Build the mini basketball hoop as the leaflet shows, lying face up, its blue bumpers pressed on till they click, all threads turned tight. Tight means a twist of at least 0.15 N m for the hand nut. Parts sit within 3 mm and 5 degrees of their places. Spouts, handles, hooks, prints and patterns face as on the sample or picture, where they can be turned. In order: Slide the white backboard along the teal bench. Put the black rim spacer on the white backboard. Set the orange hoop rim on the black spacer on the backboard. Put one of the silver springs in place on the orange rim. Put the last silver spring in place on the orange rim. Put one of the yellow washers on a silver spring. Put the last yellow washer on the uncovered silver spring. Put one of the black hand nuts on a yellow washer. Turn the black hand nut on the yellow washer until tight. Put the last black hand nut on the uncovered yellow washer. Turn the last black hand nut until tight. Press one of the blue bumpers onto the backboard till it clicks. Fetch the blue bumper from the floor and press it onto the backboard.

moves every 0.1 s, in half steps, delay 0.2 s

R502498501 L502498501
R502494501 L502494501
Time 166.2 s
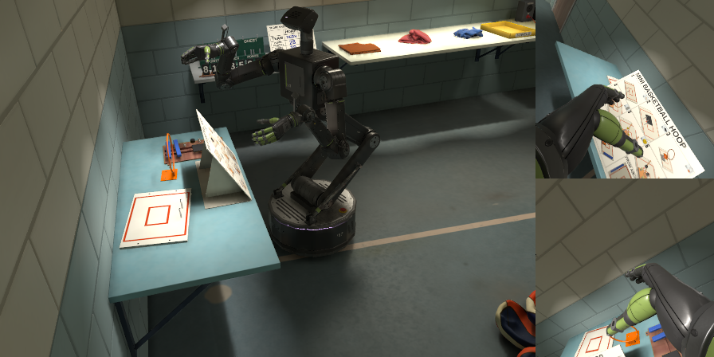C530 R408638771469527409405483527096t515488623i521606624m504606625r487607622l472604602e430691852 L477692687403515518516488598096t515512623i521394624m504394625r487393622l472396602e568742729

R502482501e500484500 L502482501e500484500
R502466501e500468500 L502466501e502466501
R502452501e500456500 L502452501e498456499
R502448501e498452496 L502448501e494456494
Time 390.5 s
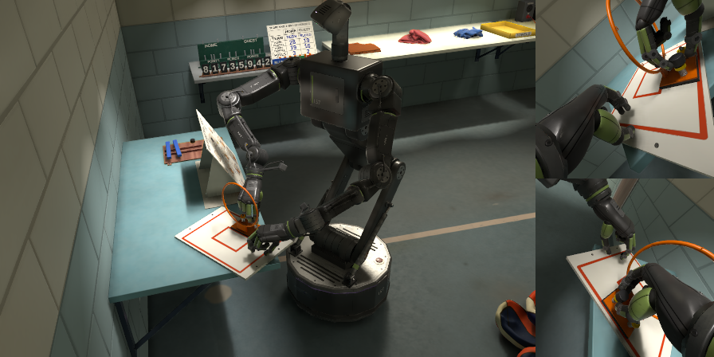C530 R473734591497600491478490403021t515529624i524565625m507566625r490540566l479539560e451661685 L478744554460591504591540491030t515475624i524431625m506430625r490460566l478461559e579698590

R500498500498608489500
R500498500498612489500t500499500i499499500e557540441
R502500500498614489500t501506498i499495499m500497499r500500499l500501499
R502498498497614491500t502512496i499492498m500494498r500500497l501500497
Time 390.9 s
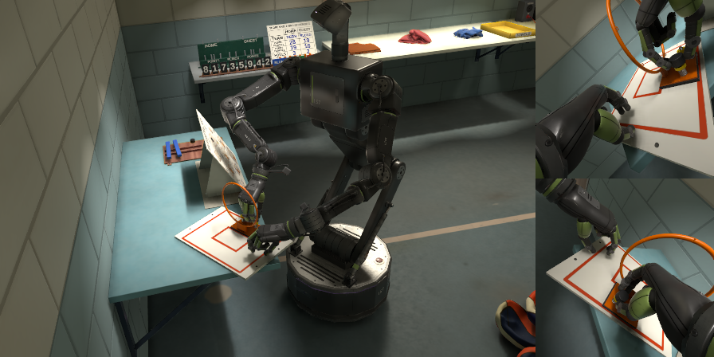C530 R473734591498600491427493432021t514530624i524566625m506566625r490540566l479539560e459670677 L478744554460591504591540491029t515475624i524431625m506430625r490460566l478461559e579698590

R500498498497614491500t502516495i499491498m499492497l501501497e586520430
R496498497497604491500t502511497i499494498m500495498l501500499
R498498500499570494500t501503500i499499500m500499500r500500501l500500501 Lt500513501
R498498502500524498500t501498500i500503500m501503500r500500502
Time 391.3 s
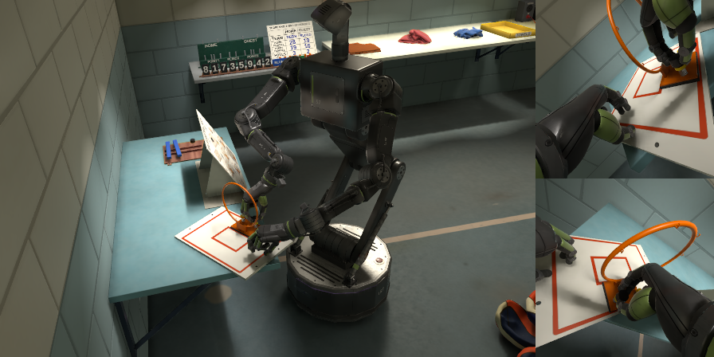C530 R473734591498600490400499508016t514532623i524563625m506564624r490540563l479539557e476675663 L478744554460591504591541491029t515475624i524431625m506430625r490460566l478461559e579698590

R499498504501464504500t501496500i500505500m500505500
R501498504501416508500i500504500m500504500l500500501e430492549 Lt499514501
R501498506502394511500
R499498504502390511500t500498500r500500501l500500501e421474565
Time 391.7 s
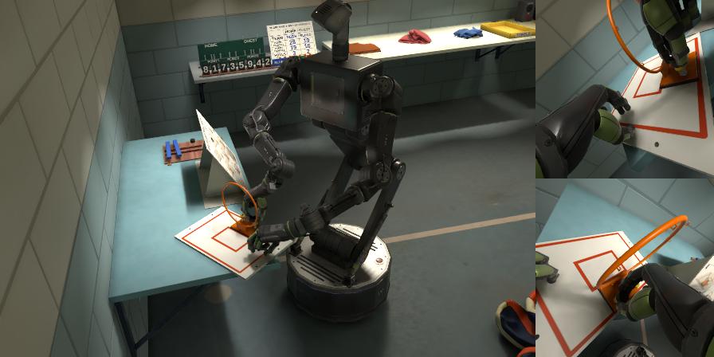C530 R473734591498600491400499508023t514529624i524566625m507567624r491540565l479539558e472675666 L478744554460591504591541491029t515475624i524431625m506430625r490460566l478461559e579698590

R500500502502390511500t501498501m500500501
R500498500503390509500e436462562 Lt500513502
R500498500503388509500t501498500i500501500
R498496500501396508500t500505500i500496500m500495500e458452539
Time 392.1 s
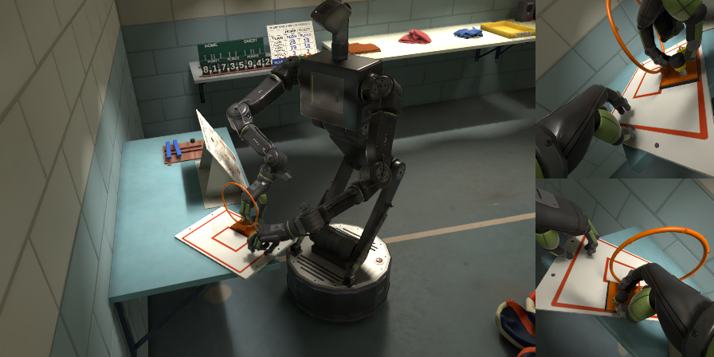C530 R473734591497600491426492433027t514526624i524568625m506568625r491540566l479539559e456669680 L478744554460591504591541491030t515476624i524431625m506430625r490460566l478461559e579698590

R498496500499432506500
R498496500500478502500m500495500
R502500500499536496500t500504500i500496500m500499500
R502500498497584491500t500503499i500499500m500498499e529544475
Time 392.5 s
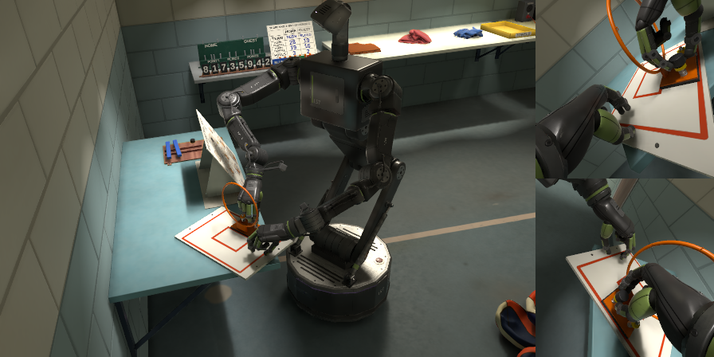C530 R473734591497600491478490403021t515530624i524565625m506565625r491540566l479539559e451662685 L478744554460591504591541491030t515476624i524431625m506430625r490460566l478461559e579698590

R502500500498608489500t501509497i499496499m500495498r500501498l500500499 Lt499512501
R500498500498612489500t502514495i499494497m499491496r500500497l501500497e557540441
R500498500497612491500t502515495i499493497
R500498500497614491500i499492498m499491497r500500497e577528430
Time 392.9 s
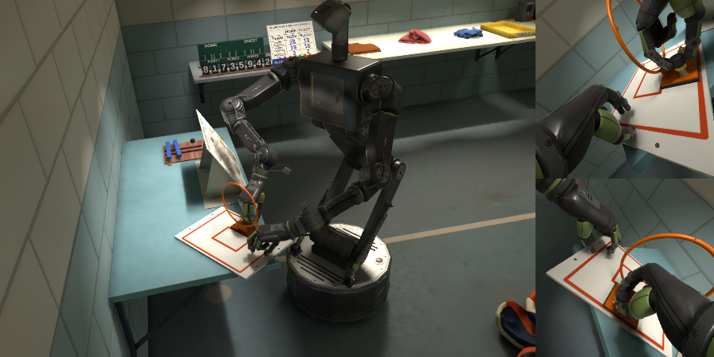C530 R473734591498600491427493432017t515532624i524564625m507564625r491540565l479539559e459671677 L478744554460591504591540491030t515475624i524431625m506430625r490460566l478461559e579698590

R500496498498612489500t502515495r500500497l501500498
R498496498497604491500t501511497i499495499m500494498r500500498l500500498
R498496500499568496500t501504499i500499499m500498499r500500501l500501500
R500496500500530498500t500499500i500502500m500502500l500500501
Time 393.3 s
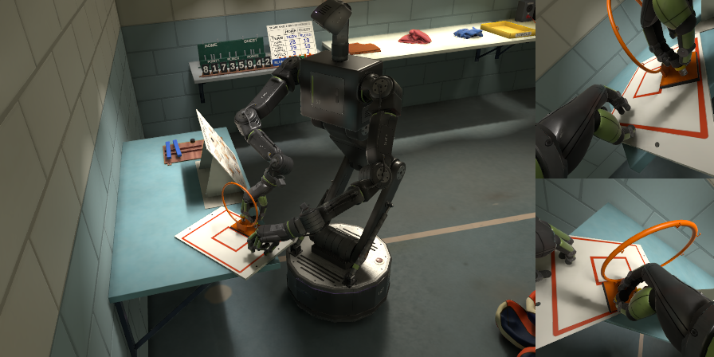C530 R473735591499600491400498499016t515532624i524562625m505562625r491540562l479539556e472675667 L478744554460591504591541491029t516475624i524431625m506430625r490460566l478461559e579698590

Rt500497500i500504500m500504500
Ri500504500 Lt498513501
R498498502
Rt501498500i500501500m500502500r500500501l500500501 Lt499513501
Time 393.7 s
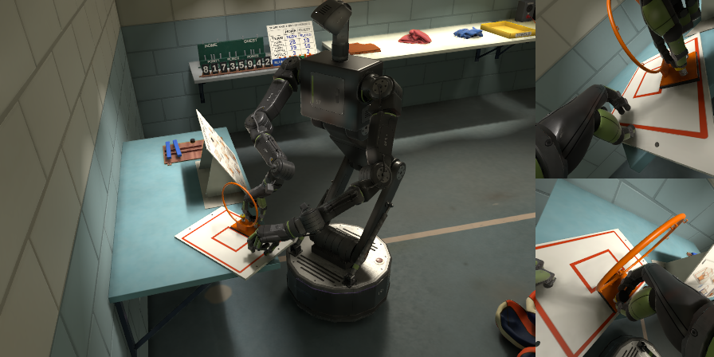C530 R473734591498600491405501530020t514530624i524564625m506565625r491540562l479539556e480676661 L478744554460591504591541491029t515475624i524431625m506430625r490460566l478461559e579698590

Rt501497500i500501500r500500502l500500502
Rm501502500
Rr499500502l500500502
R499500504 Lt499513502
Ri500501501
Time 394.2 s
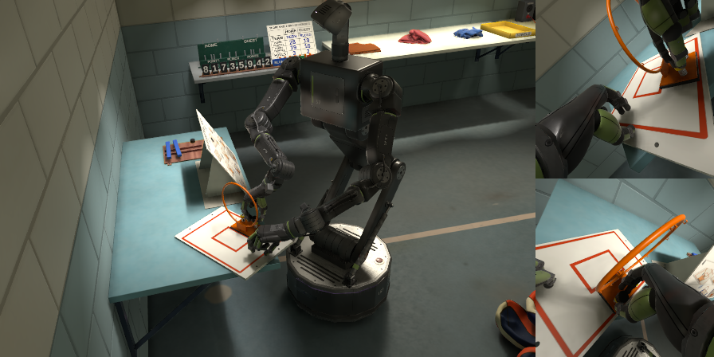C530 R473734591498600491405501530027t515526624i524567625m506568625r491540564l479539558e480676661 L478744554460591504591541491029t515475624i524431625m506430625r490460566l478461559e579698590

Rr500500501l500500501
hold
hold
R502498502499456504500e461494524
R501498504501412508500
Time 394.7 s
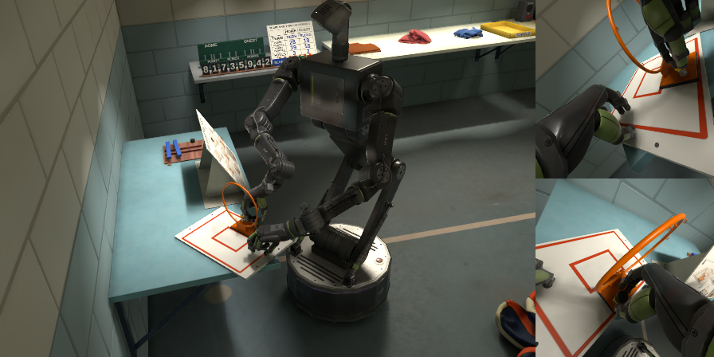C530 R473734591498600491405501530028t515526624i524569626m507569625r490540566l479539560e480676661 L478744554460591504591541491029t515475624i524431625m506430625r490460566l478461559e579698590

R499500508503396509500
R499500504503394509500e422476563 Lt499514501
R500498500502394511500
R500498502503394509500
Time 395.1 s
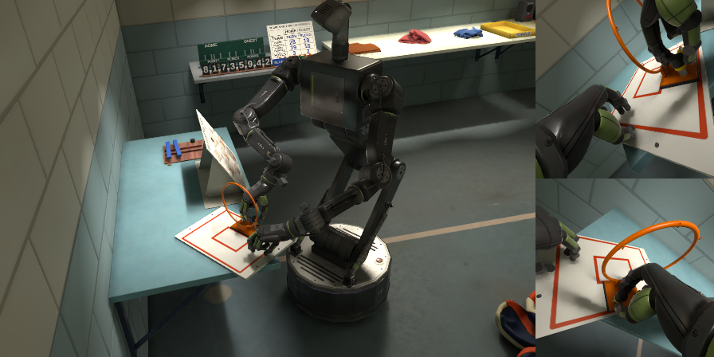C530 R473734591498600491408494461028t515526624i524569626m507569625r490540566l478539560e464673673 L478744554460591504591541491029t515475624i524431625m506430625r490460566l478461559e579698590

R500498502503394509500e445458555
R498496500501400508500t500504501i500494500m500496501
R498496500499434504500
R498498500498478500500t500504500i499493499m500495500
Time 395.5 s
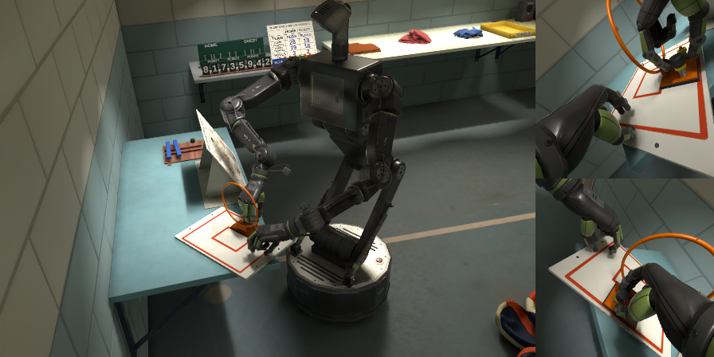C530 R473734591497600492462491408027t515526624i524568626m507568625r490540566l478539560e452665684 L478744554460591504591541491030t515476624i524431625m506430625r490460566l478461559e579698590

R500498498499538496500t500506500i499498500m500499500e512518490
R502498500499586492500t500506500 Lt500512502
R502498500497606491500t500502499i499497499m500498499e547542452
R500500500497612491500t501507497i499493498m500494498r500501498l500500498
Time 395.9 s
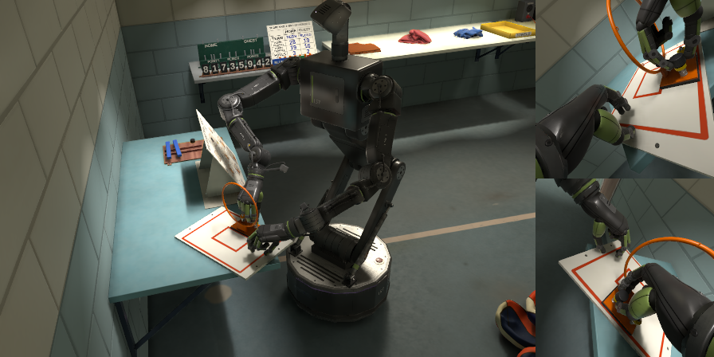C530 R473734591498600491446492416019t515531625i524565626m507565626r490540566l478539560e454668683 L478744554460591504591540491030t515476624i524431625m506430625r490460566l478461559e579698590

R500500500498612489500t502513495i499490497m499491497r500500497l501500497e568532435
R500498500498612489500t503517495i499490497m499492497 Lt499513501
R500496500497612491500r500500497l501501497
R498496500499604492500t502513496i499493498m500495498e585500432
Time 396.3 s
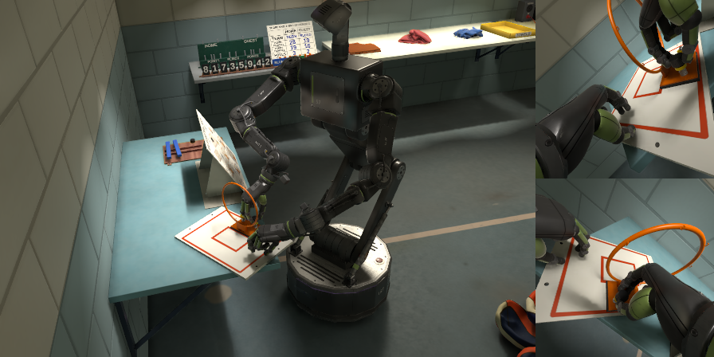C530 R473735591499600491401497484016t514531624i524562625m506562625r490540563l479539557e468675670 L478744554460591504591541491029t516475625i524431625m506430625r490460566l478461559e579698590

R498498500499568494500t501504499i499498500m500499500r500501500l500500501
R498496500500522498500t500499500i500502500m500502500r500500502 Lt498513501
R500496502499462504500t501497500i500504500m500504500
R501498504501416508500t501495500i500505500m500505500e428494548
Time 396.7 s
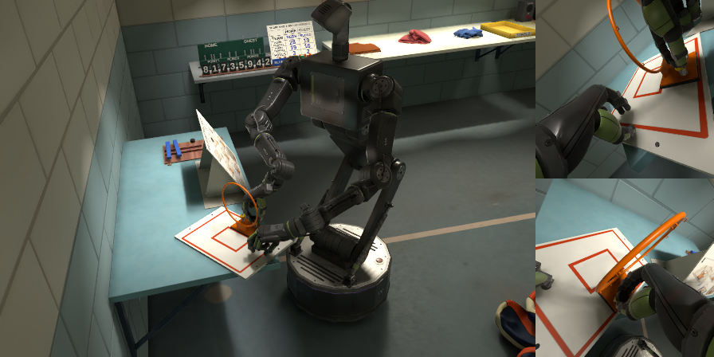C530 R473734591498600491406501533018t514530624i524563626m506563625r490541563l479539557e480675660 L478744554460591504591541491029t516475624i524431625m506430625r490460566l478461559e579698590

R501500506502394511500 Lt498514501
R499500504502390511500t500498500i500503500e417474565
R500500502503390509500t500499500r500500501l500500501
R500498502503390509500r500500502l500500502e434464563
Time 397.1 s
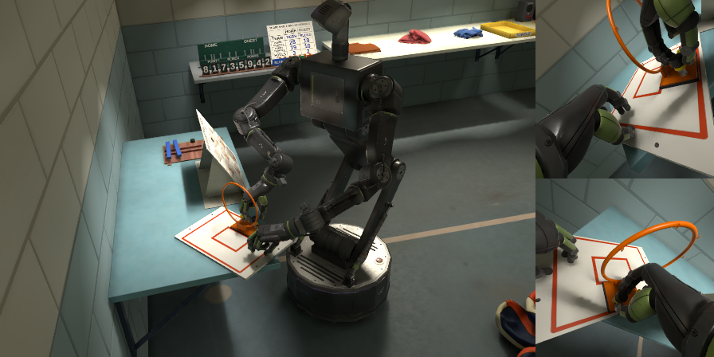C530 R473734591497600491404495474027t515526624i524567626m506568625r490540564l479539557e468674669 L478744554460591504591541491030t515475624i524431625m506430625r490460566l478461559e579698590

R500498500502390511500m500501500
R498498500501396508500t500505500i499494500m500496500
R498498500499430504500e475466524
R498496500500478502500t500505500i500494500
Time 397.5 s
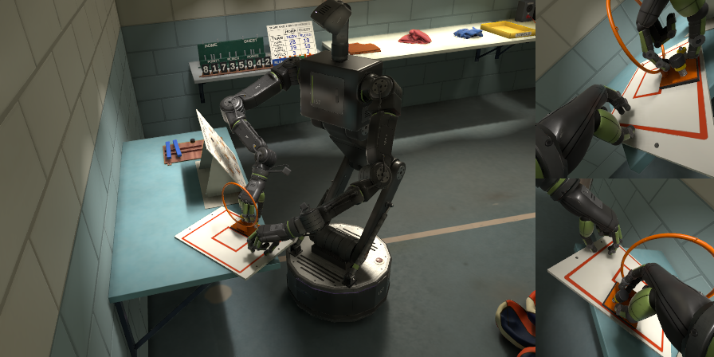C530 R473735591497600491462491408026t515526624i524567626m506568625r490540566l479539559e452665684 L478744554460591504591541491030t515475624i524431625m506430625r490460566l478461559e579698590

R500498500499536496500t500504500i500499499m501500500
R502500500497584491500t501500500i500497499e532544471 Lt499512501
R502498500498608489500t501506498i499495498m500497499 Lt499512502
R502498498498612489500t501512496i498491498m499493498r500500497l500500497e560536438
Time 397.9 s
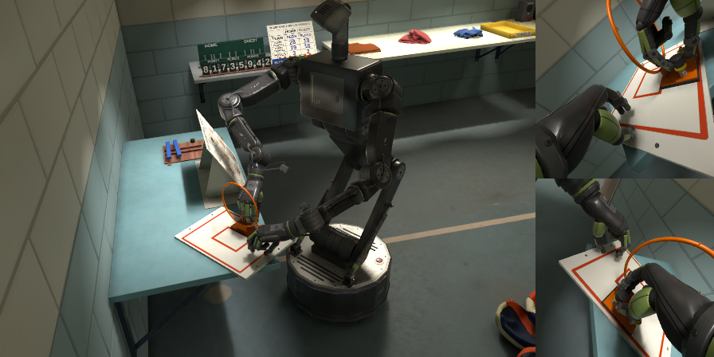C530 R473735591498600491446491417020t515531625i524565626m507565625r490540566l479539559e454667682 L478744554460591504591540491030t515476624i524431625m506430625r490460566l478461559e579698590

R502498500497612491500t502517494i498490497m499492497l501500497
R500498500499610492500r500500497
R498498500500610490500i499490497r500500497l501501498e585518432 Lt499513501
R496496499497604491500t501511496i499493498m500495498r500500498l500500498
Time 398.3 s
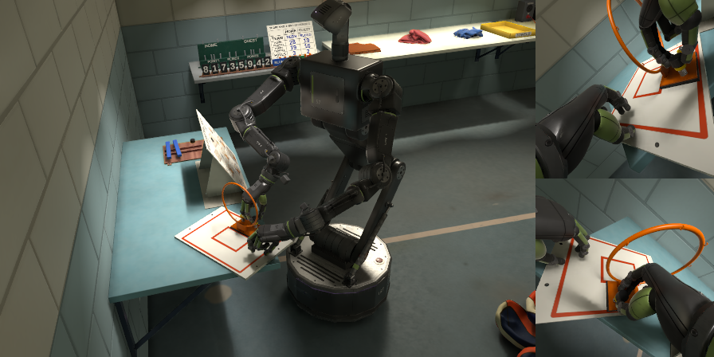C530 R473735591498600491401497484016t515532624i524563625m506563624r490540563l479539557e468674669 L478744554460591504591541491029t515475624i524431625m506430625r490460566l478461559e579698590

R498496500499568496500t500504499i499498500m500499500r500500501l500499500
R500498502500522498500t501500500i500502500m500502500l500499501e517490483
R500498502499462504500t501498500i500504500m500504500
R499498504501414508500t501497500i500505500m500504500
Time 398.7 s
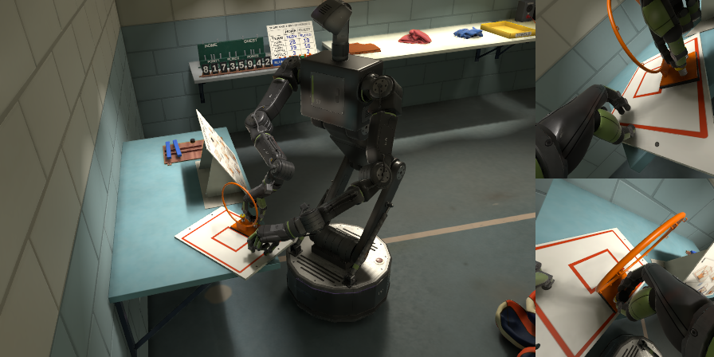C530 R473735591498600491406501533018t514531624i524563626m506564625r490540562l479539556e480674660 L478744554460591504591541491029t516475624i524431625m506430625r490460566l478461559e579698590

R501498506503394509500e414482562 Lt498514501
R501498506502390511500m500501500
R500500502502390511500t500499500r500500501l500500501e428468562
R500500500503390509500t500498501m500501501r500500502l500500502
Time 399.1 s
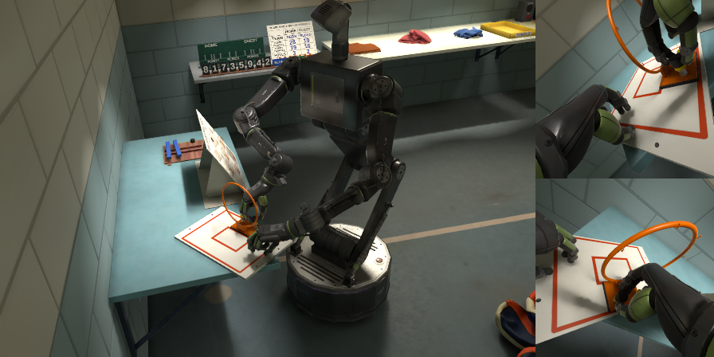C530 R473734591497600491407494464025t515528624i524568625m506567624r490540563l479539556e464671672 L478744554460591504591541491029t515475624i524431625m506430625r490460566l478461559e579698590

R498498500503390509500e445460557
R498498502503396509500t500504500i500495500m501497501r500500502l500500502
R498496500499430506500t500506500m501495500
R498496500498476502500t500506500i500494500m500495500
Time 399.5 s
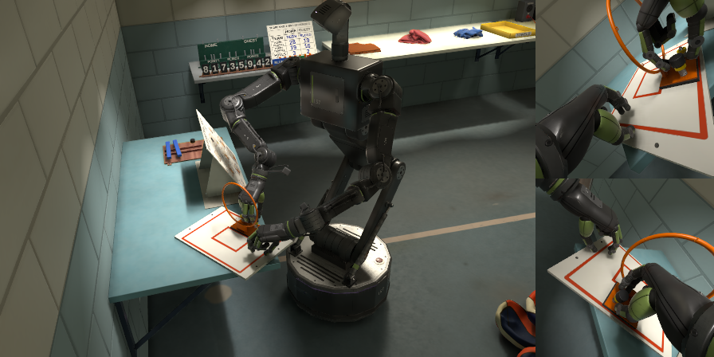C530 R473735591497600492462491408026t515527625i524567626m506568625r490540565l479539558e452663683 L478744554460591504591541491030t515475624i524431625m506430625r490460566l478461559e579698590

R502498500499536496500t500504500i499500500e510514490 Lt500513501
R502500500499586492500t500504499i499497499m500498499
R502500500498608489500t501510497i499493498m500495498r500501498l501501498e547544452 Lt500513502
R502498500497612491500t502515495i499490497m500492497r500500497
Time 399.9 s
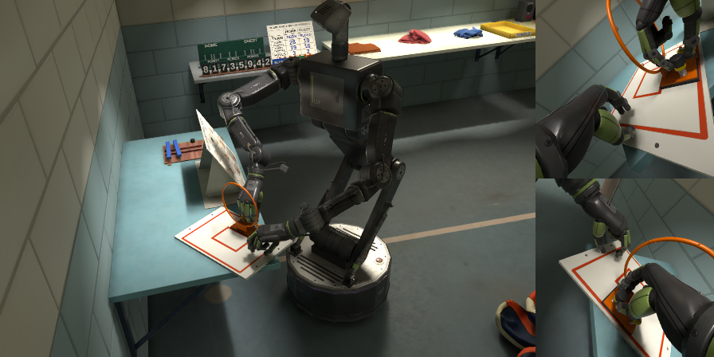C530 R473734591498600491445491417018t514531625i524565626m506564626r490540566l478539559e454666682 L478744554460591504591540491030t515475624i524431625m506430625r490460566l478461559e579698590

R502498500497612491500t503516495i498490497m500492497l501501497e569532433 Lt499513502
R500498500497612491500t503517494i498489497m500492497r500500497
R498498498498610489500r500500497l500500498
R498496498498604489500t502513496i499493498m499494498r500500498 Lt499513501
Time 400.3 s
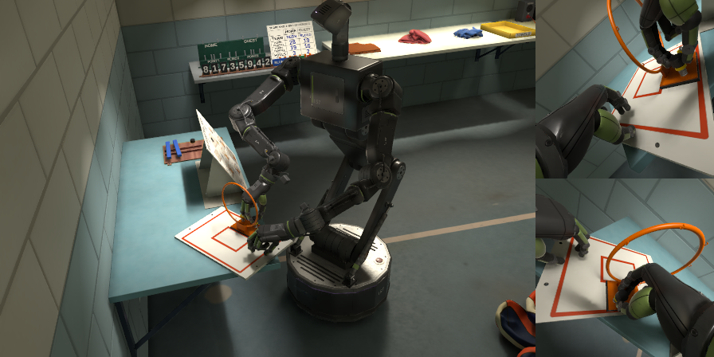C530 R473735591498600491401497484016t514532624i524563625m507562625r491540563l479540556e468673669 L478744554460591504591541491029t515475624i524431625m506430625r490460566l478461559e579698590

R498496500499570494500t501505499i499499500m500498500r500500501l500500501e558496458
R500498500500522500500t501500500i500502500m500502500
R500498502501462504500t501498500i500504500m500504500r500500502
R501498504501414506500t501496500i500506500m500506500
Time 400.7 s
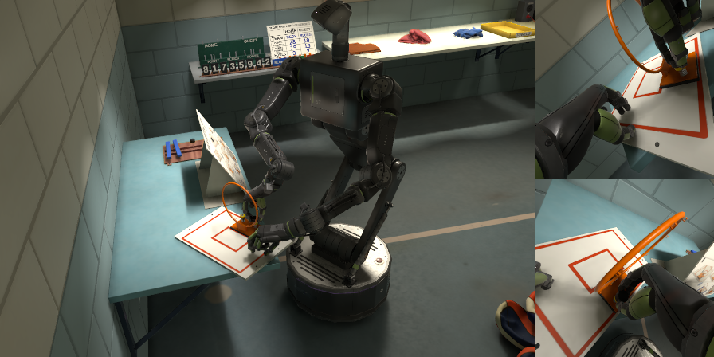C530 R473735591498600491406501533018t513531625i524563626m506563625r491540562l479540556e480674660 L478744554460591504591541491029t516475624i524431625m506430625r490460566l478461559e579698590

R499498506502394511500t501494500i500506500m500506500r500500502l500500501e416484562
R499500504502390511500i500503500m500503500l500500502
R500500502503390509500r500500502e428470562 Lt499513501
R500498502503390509500t500499500m500499500
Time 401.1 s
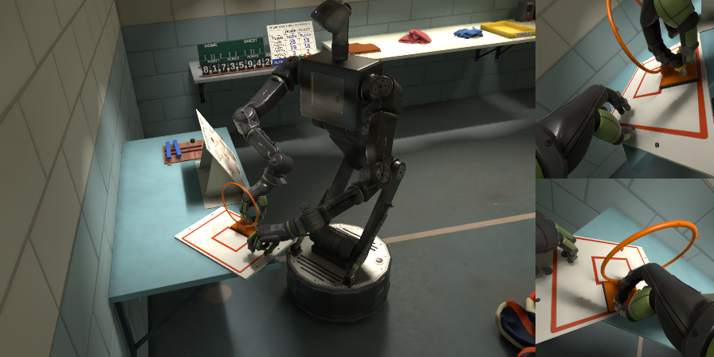C530 R473734591497600491404495474028t515526625i524569626m506569625r491540564l479540557e468673669 L478744554460591504591541491030t515475624i524431625m506430625r490460566l478461559e579698590

R500498500502390511500l500499501e445460557
R500498500501396508500t500506500i500494500m500495500r499500501
R498496500499430504500 Lt499513502
R498496500500478502500t500506500i499494500m500495500
